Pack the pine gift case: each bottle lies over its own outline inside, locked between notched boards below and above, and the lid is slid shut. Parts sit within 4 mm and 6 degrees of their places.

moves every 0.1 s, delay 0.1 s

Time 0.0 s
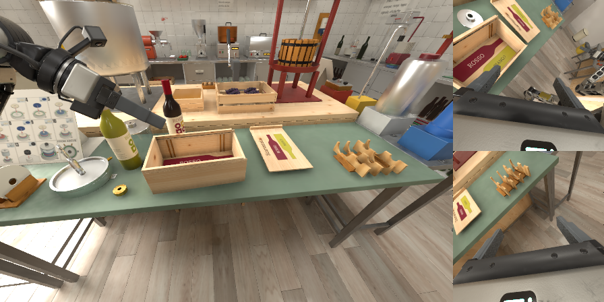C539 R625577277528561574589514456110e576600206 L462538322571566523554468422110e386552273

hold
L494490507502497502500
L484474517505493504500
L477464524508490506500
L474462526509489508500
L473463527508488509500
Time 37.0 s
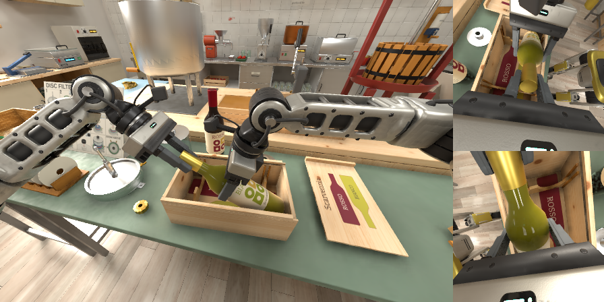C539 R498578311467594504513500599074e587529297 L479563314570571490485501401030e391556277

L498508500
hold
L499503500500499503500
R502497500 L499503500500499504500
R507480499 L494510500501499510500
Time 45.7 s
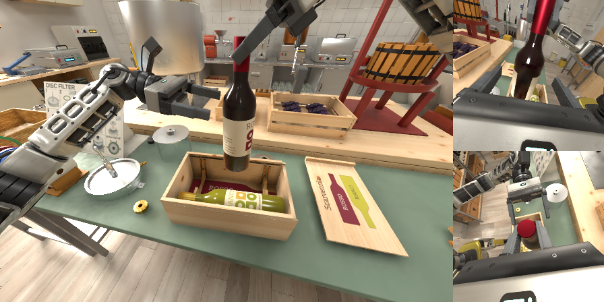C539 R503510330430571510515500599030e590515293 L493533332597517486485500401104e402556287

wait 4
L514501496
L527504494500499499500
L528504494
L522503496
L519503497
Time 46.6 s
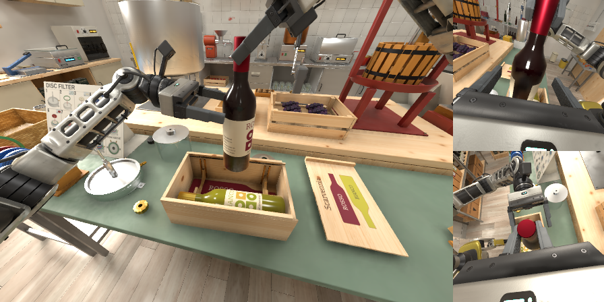C539 R503510330430571510515500599030e590515293 L501534330598517486486500401104e405557289

L518503496
L511502497
L504500499
hold
hold
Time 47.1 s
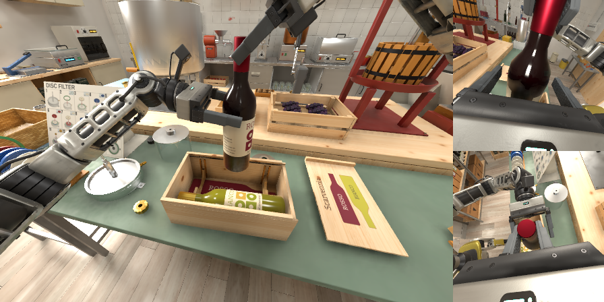C539 R504510330430571510515500599030e590515293 L509535329598517486486500401104e409558291

L500499499500500500460
L499499499500500500460
L499499499500500500460
L500500499501500500460
L500500499501500500490
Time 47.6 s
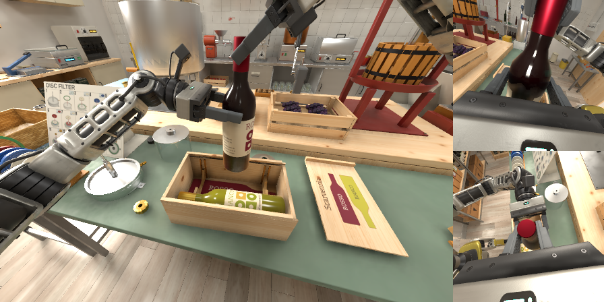C539 R503510330430571510515500599030e590515293 L508535329598517486486500401074e409557291

L500500499500501500490
L500500499500501500490
hold
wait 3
R505497499 L501499498501500503500
R510498498 L503499498501500507500
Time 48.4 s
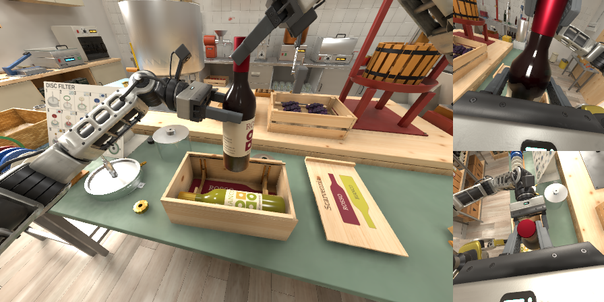C539 R503510330430571510515500599030e590515293 L508535330598517486486500401074e409557291

R517501497 L505501498502500512500e500477508
R522506497 L504504499503500517500
R523510496500499498500 L502506499504501519500
R524515496 L500508499504501520500
R524521497 L499510500504500519500
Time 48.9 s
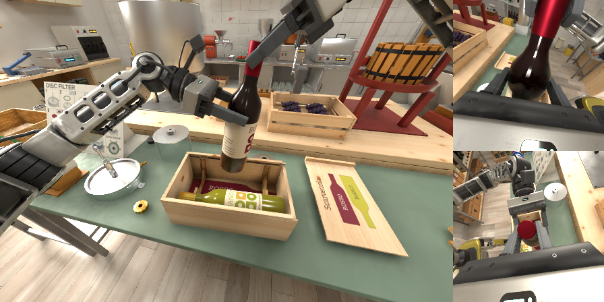C539 R512513329427568510514500599030e599520289 L511538329590541487486500401074e411545296

R524526497 L498511500504500519500
R523531497 L497513500503500519500
R522536497 L497515500503500518500
R521541498 L498518500503500518500
R519548498e517515483 L498520500503500518500
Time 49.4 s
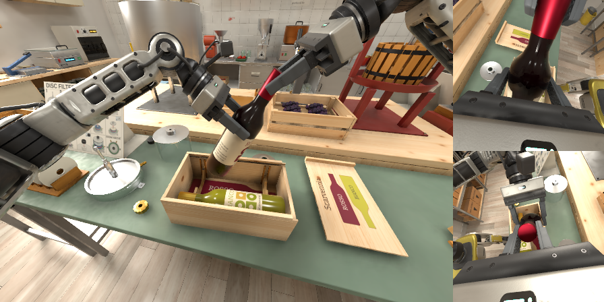C539 R520524328426567510514500599030e607528283 L512547329572568490486499401074e415537299

R519551498 L497522500503500518500
R517554497 L496522500504501518500
R515554498 L496522500503501517500
R512552498 L497520500503501514500
R509536498 L498509499502500508500
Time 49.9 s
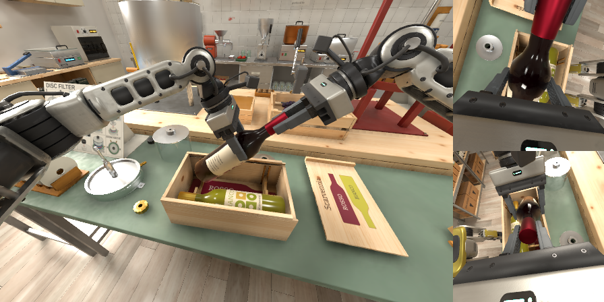C539 R528546327426567511514500599030e615537274 L511564329545589493486500401074e423532302

hold
R503510499
hold
hold
hold
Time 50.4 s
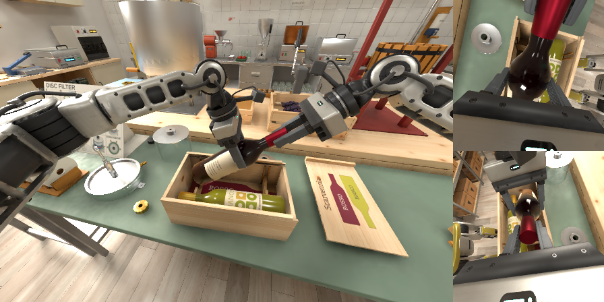C539 R529553327427568510514500599030e616540272 L511569329538592495487500401074e425532303

R501513500499501494500 L496492500500501500500
R498518500 L493495501501501501500
R497521501499501494500 L490498502501501503500
R497521501499501493500 L491498502501501503500
R499522500 L493500501
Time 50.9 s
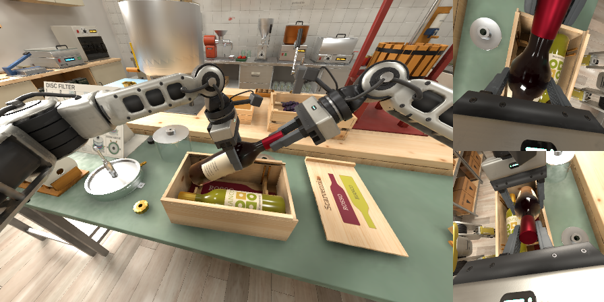C539 R527557327428569510514500599030e615541273 L508572330535594495486500401074e425532302

R500523499499501493500 L495501500
R501522499 L497501499
R502519499499501494500 L498498499
R503515499 L499494500
L500491500501501499530
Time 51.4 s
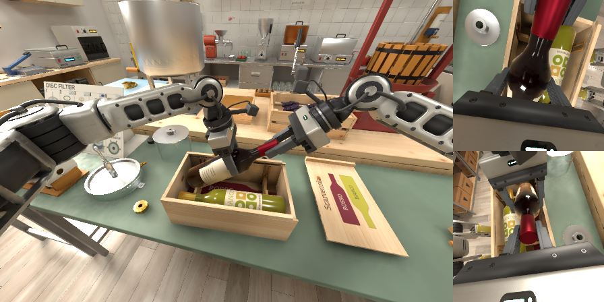C539 R526563327430571510514500599030e615542273 L507578330533594495486500401074e423535302

L500489500
hold
hold
R501504500499501495500 L498498500
R506511499499501490500 L493482501
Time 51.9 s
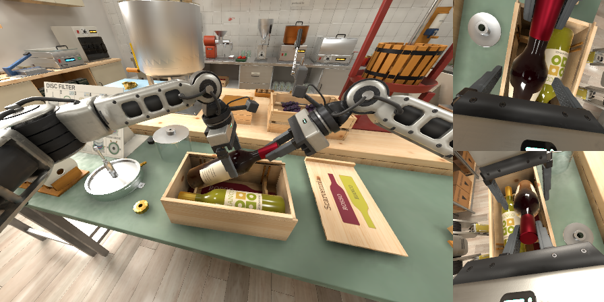C539 R527565327432572510514500599030e614543273 L506575330534594496485501401104e423534302

R510519498498500484500 L486465502
R512524498497500480500 L478462502
R510526499497501479500 L471470502
R508527499497501479500 L460484502
R508526499497501479500 L453497501
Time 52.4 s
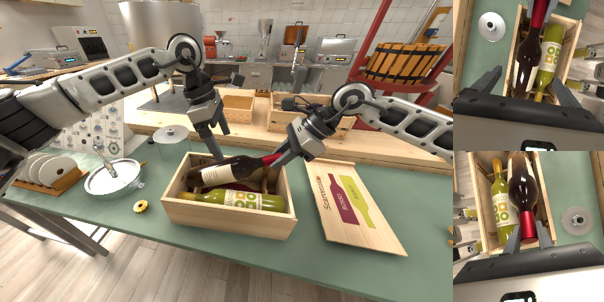C539 R532576327454589506514500599031e611541278 L493559331534594496485501401104e414528299

R509523499497501479500 L457503500
R508524499498501480500e486493516 L468503500
R508526499498500481500e484496516 L483502500e489499493
R507525499497500481500 L494501500499500501500
R505525499497501483500
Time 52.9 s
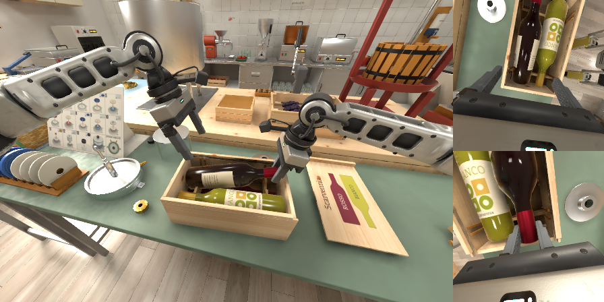C539 R536589326486599503514499599031e604540286 L479560331534594496485501401104e404528293

R504526499497501485500
R503525499498501488500
R501522499499501491500
R500514499
hold
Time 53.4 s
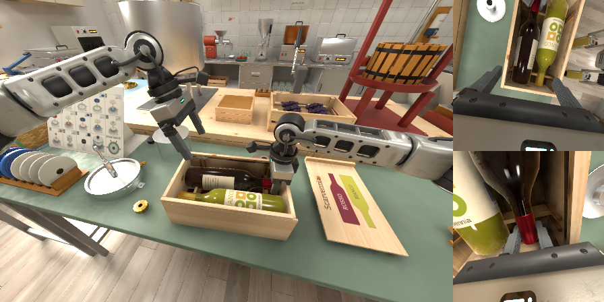C539 R537601326503600500514499599029e598542290 L479560331534594495485500401104e404528293

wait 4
L499500501
hold
hold
hold
R499500500
R499502500
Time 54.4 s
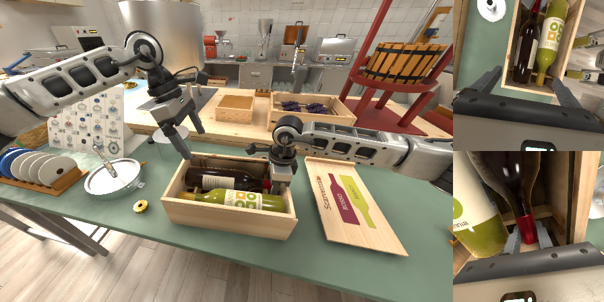C539 R537601326504600500514499599030e598543290 L479560331534594495485500401104e404528293

R499505500
R499505500
R499503501
hold
hold
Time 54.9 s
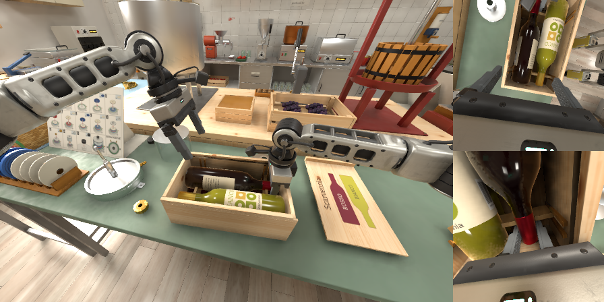C539 R537603326503600500514499599030e598544290 L479560331534594495485500401104e404528293

hold
R500500500500500500500
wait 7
R500500500500500500514
hold
hold
hold
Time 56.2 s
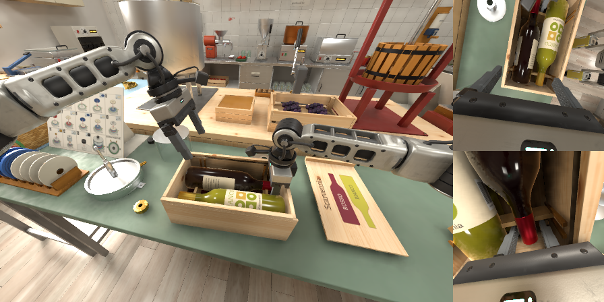C539 R537603326503600501514499599044e598544290 L479560331534594495485500401104e404528293

R500495500
R500475500499501499500
R499455500
R499445500
R500445500
R500450500
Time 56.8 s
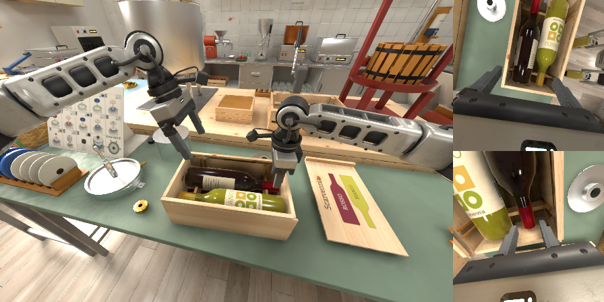C539 R537587326504600500515500599044e598537291 L479560331534594495485500401104e404528293

R499460499e498476501
R500478499e499483500
R500493500
R500500501
hold
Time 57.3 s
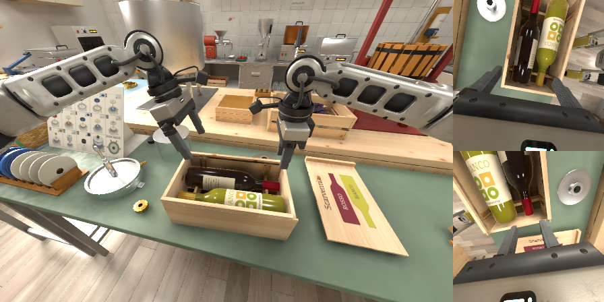C539 R537570326504600500515500599044e597527291 L479560331534594495485500401104e404528293

B499500501
B490500508
B475500518
B459499529
R499498497 L498498497 B449498536
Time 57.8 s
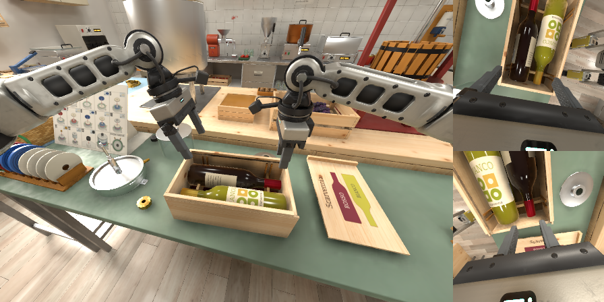C539 R537570326504600499515500599044e597527290 L479560331534594495485500401104e404528292

B447498537
B453499534
B464499526
B480499515
L502501502 B491500500
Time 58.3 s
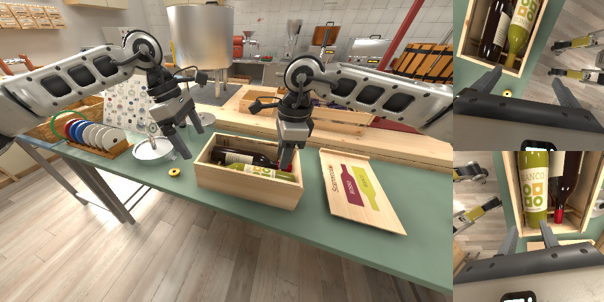C539 R537570326504600500515500599044e597528292 L478560331534594496485501401104e404528293

B489500482
B477501464
R502499497 B463502449
L502498497 B454503439
R501499498 B452503435
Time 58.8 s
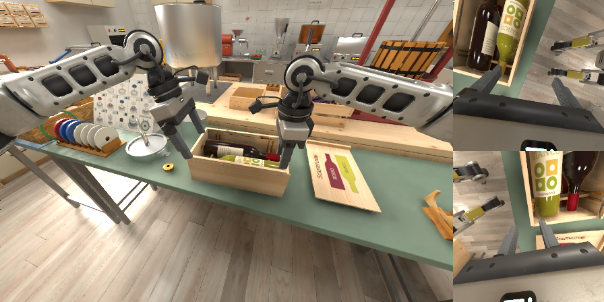C539 R537570326504600499515500599044e597527291 L479560331534594495485500401104e404528293

B454502438
B461502447
B472501461
B486501479
R498501503 L498502502 B501500489
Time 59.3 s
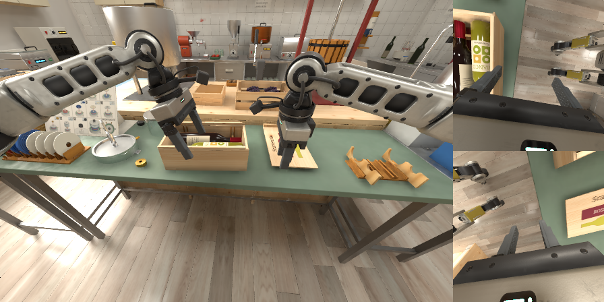C539 R537570326504600500515499599044e597528292 L479560331534594495485500401104e404528294

B516500481
R500501502 B530499463
L502501502 B541498447
R502502501 B546497440
R501501500 L501500501 B545497440
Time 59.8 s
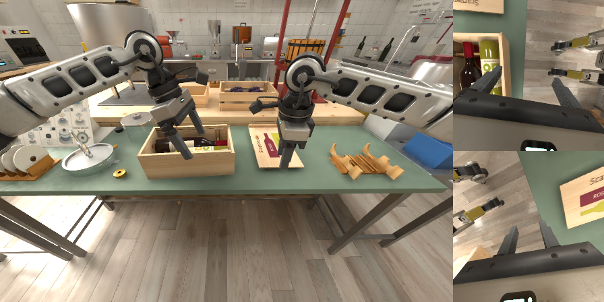C539 R537570326504600500515500599044e597528291 L479560331534594495485500401104e404528294

B539498448
R500499499 B527499462
B513500482
hold
R498499498 L498499497
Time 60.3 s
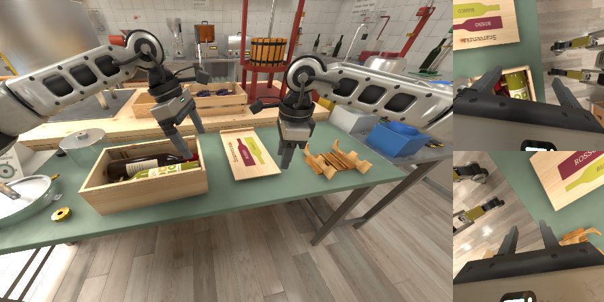C539 R537570326504600499515500599044e597528291 L479560331534594495485500401104e404528293

hold
hold
R500500501
hold
hold
hold
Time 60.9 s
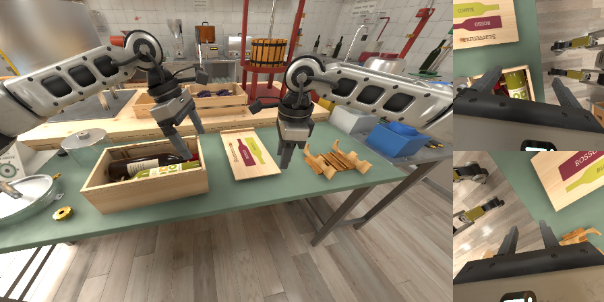C539 R537570326504600500515500599044e597528291 L479560331534594495485500401104e404528293

R515506506502510506484
R530512512503521513500
R540515515505525516500
R539514515506525515500
R539513516508525514500
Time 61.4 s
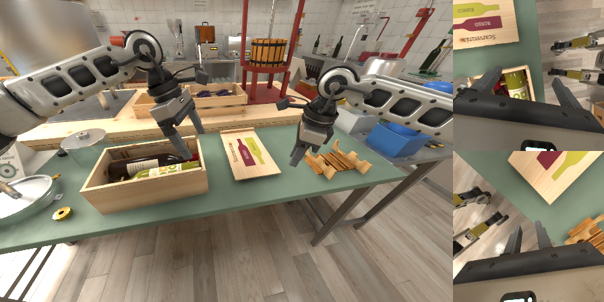C539 R549575331487599506542500591028e608532282 L479560331534594495485500401104e404528293

R540513517509525513500
R541514517510525512500
R542513518511525511500
R542513519513525510500
R543513519514525509500
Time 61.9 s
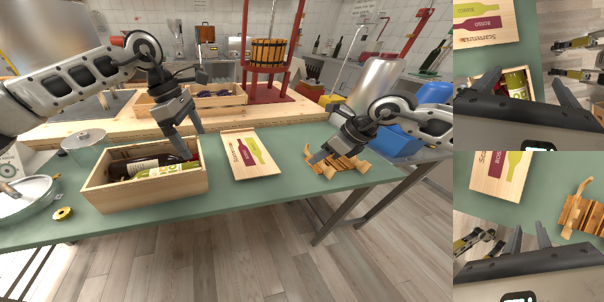C539 R571582340474591533579500562028e622537263 L479560331534594495485500401104e404528293

R544513518514525507500
R543512517514524506500
R536510514513520504500
R528507511510515503500
R515504506505508501500
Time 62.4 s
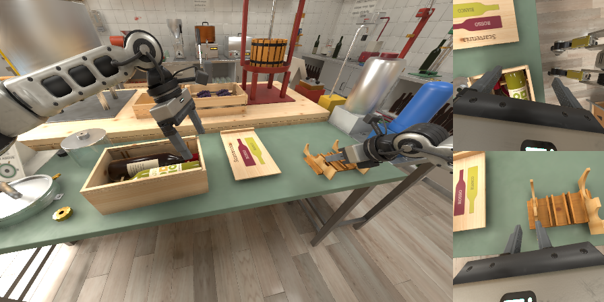C539 R592588349484576563597500525028e627538248 L479560331534594495485500401104e404528293

R505502502502503500500
hold
hold
R498511510
R496521520
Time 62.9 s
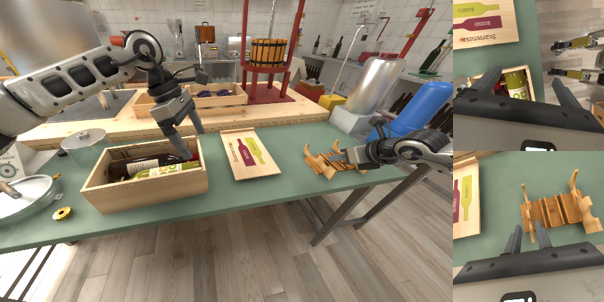C539 R595589351487574566598500520028e627539247 L479560331534594495485500401104e404528293

R496524521499501499500e492509523
R497519517e493507518
R498515514e494505514
R498514512e494506513
R499507508
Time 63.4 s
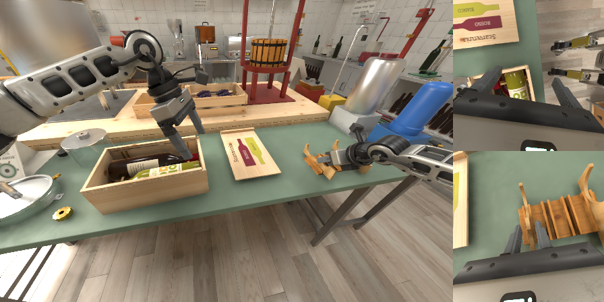C539 R593600360488575565598499519028e624543257 L479560331534594495485500401104e404528293

hold
hold
R500500500500500500472
hold
hold
hold
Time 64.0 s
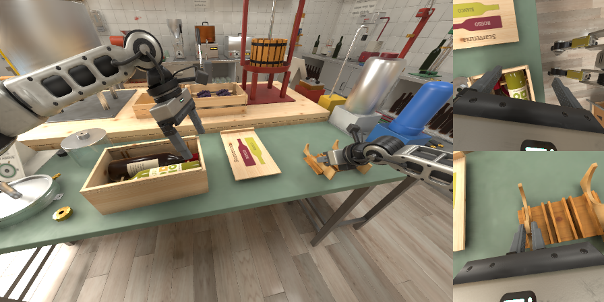C539 R593601361488575565598499519007e623544259 L479560331534594495485500401104e404528293

hold
hold
R500487500 L504497499493490495460
R498473499501500502500 L508494498486481491460
R490463498503501513500 L509492498483477488460
R482461495504502524500 L510490499484476486500
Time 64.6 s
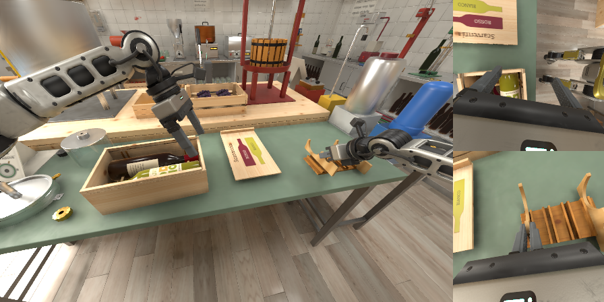C539 R592594361486574566598502519007e623542258 L481558331543590490503488401104e403529293

R472462493506502530500 L511490499485476484500
R464465490507502532500 L511490499487477483500
R459469488508502532500 L510490500489477483460
R457470487508502532500 L510488501490477482468
R455472486508502532500 L509488501492477480500
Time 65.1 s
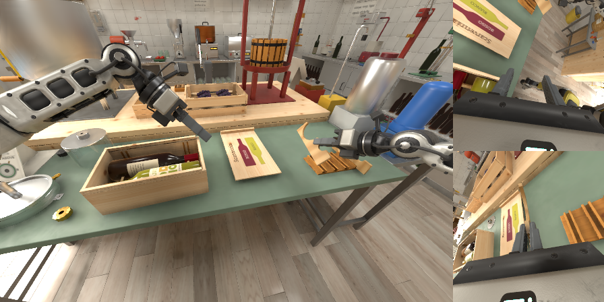C539 R572574355451544576580557519007e627540248 L487552330574567497537455419032e395536286

R454473486508502532500 L508488502494477480500
R452475485509502532500e499502503 L507489502495478481500
R451477484509503532500 L506489503497480482500
R450478483510503532500 L504491503499483485500
R450481482510503531500 L503493502499487488500
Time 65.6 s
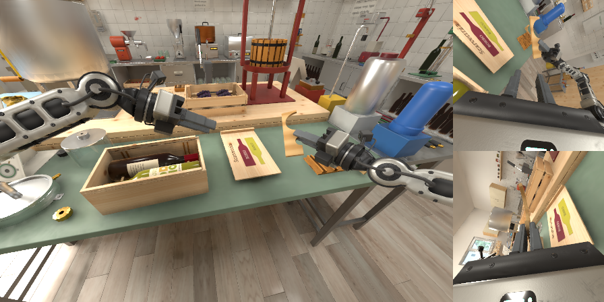C539 R550562348442503581542587526007e627542249 L490547332588543522546437438032e387541278

R449483481510502531500 L502496501500493493500
R450485481510502531500
R450489480511503532500e461552536
R449492479511503532500e449557535
R449497478511503531500e436560529
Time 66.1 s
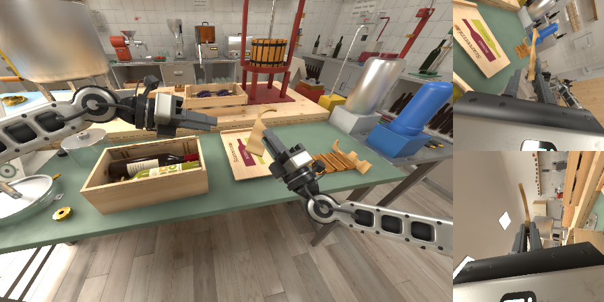C539 R523554337458458580490590542007e614562264 L491546332589535530546433442032e384541275

R450501478511503530500e428556520 Le499496500
R456505479510502526500e430544512
R465507482508501520500
R480505490505501511500
hold
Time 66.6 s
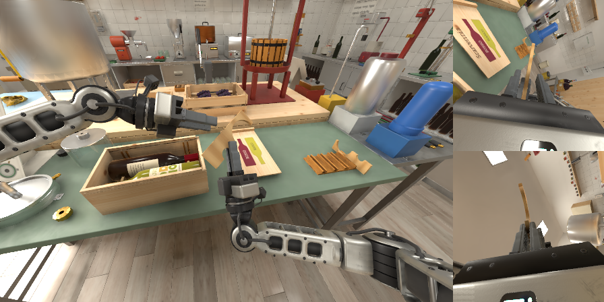C539 R500556327487431571454568557007e580587273 L491546332589535530546433442032e384540274

R500500500
hold
hold
L512505503
L523509506
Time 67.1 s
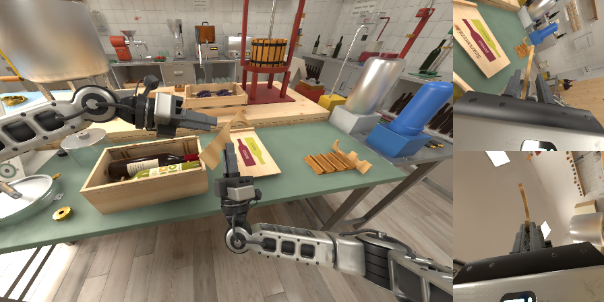C539 R500556327488431571454567558007e577589273 L491546332589535530546433442032e384540275

L525509507
L518507506
L509504503
L503501501
hold
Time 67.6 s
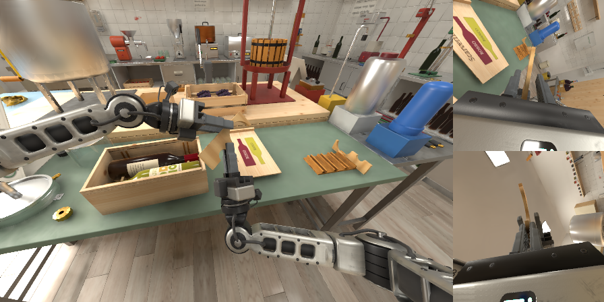C539 R500556327488431571454568558007e577589273 L501549335589535530546433442032e391541282

hold
L500500500500500500468
hold
hold
hold
hold
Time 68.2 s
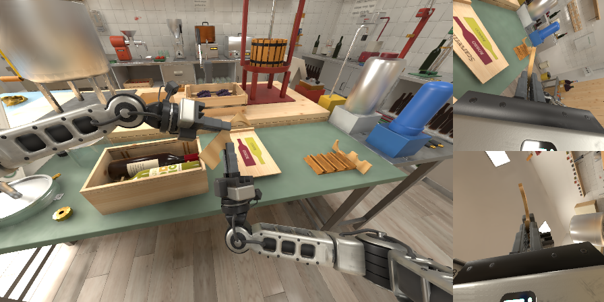C539 R500556327488431571454567558007e577589273 L501550335589535530546433442007e391541282

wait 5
R500500500500500500521
hold
hold
hold
R501509491 L495498498500499501500
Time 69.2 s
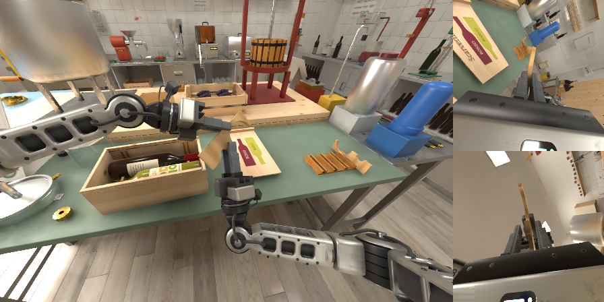C539 R500556327488431571454567558028e577589273 L501549335589535530546433442007e391541282

R503525475499500498500 L485495496501497502500
R506525473496499490500 L469494498503493505500
R509506486492499479500 L452497502504486510500
R519489506490499471500e555468497 L441501507505481513500
R532483520490498468500 L438505510504479514500
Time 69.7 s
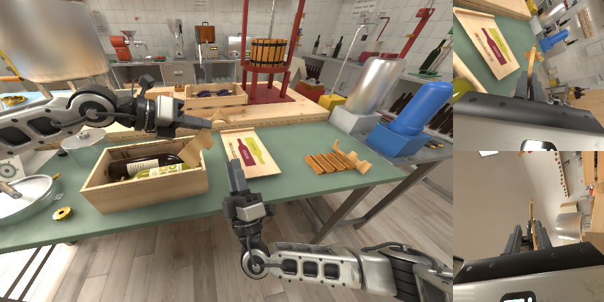C539 R505562320470444577474583550028e592585267 L482548335576544548565443449007e380535269

R543486526490498468500 L437509512502479515500
R551493525490498470500 L437511512501479516500
R555500522491498471500 L436512510500479516500
R558505520491499471500 L437514509499479516500
R559509518491499472500 L436516508498479516500
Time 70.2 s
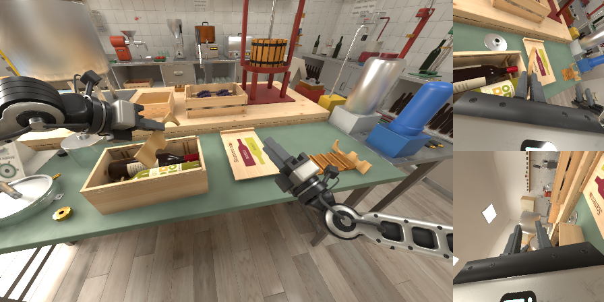C539 R528559331447479582518592536028e619558258 L451553340542558570590464475007e374533256

R560513517491499473500 L436518507497479516500
R560516516492499473500 L437520504495479516500
R561517515492499473500 L438523502494478516500
R561518514492499474500 L446523499494480514500e499499498
R561519513492499475500 L459521497494484511500
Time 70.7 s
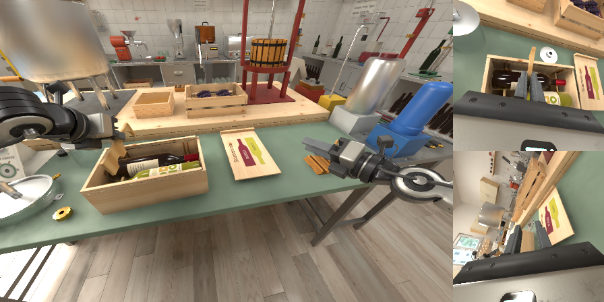C539 R560566340445519581561576524028e629537239 L418563342496569573599491514007e372533249

R562521513492498475500 L475515498496490507500
R563522513493498475500 L490509499
R562521513493499476500 L498502500499499501500
R562521513493499476500
R562521514494499477500
